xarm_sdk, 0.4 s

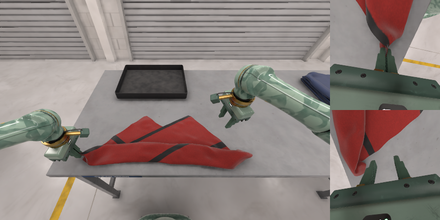R 466 -245 930, 8 0 -100, 97 24 8, 42. L 362 350 842, 0 -1 -100, -100 0 0, 2. Base. Head 0 49. Camera 152 0 1351, 66 0 -75, 0 -100 0
right.set_servo_cartesian([466.3, -245.3, 930.0, 175.7, 0.9, 103.9])
right.set_gripper_position(325)
left.set_servo_cartesian([361.5, 350.0, 841.9, 179.7, -0.4, -90.2])
left.set_gripper_position(15)
base.move(0.0, 0.0, 0.0)
head.move(-0.1, 48.7)

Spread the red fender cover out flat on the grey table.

right.set_servo_cartesian([513.9, -190.7, 920.5, 177.3, 0.9, 109.1])
left.set_servo_cartesian([361.3, 350.0, 841.8, 179.7, -0.4, -90.2])
left.set_gripper_position(0)
base.move(0.2, 0.0, 0.0)
head.move(-0.3, 48.7)
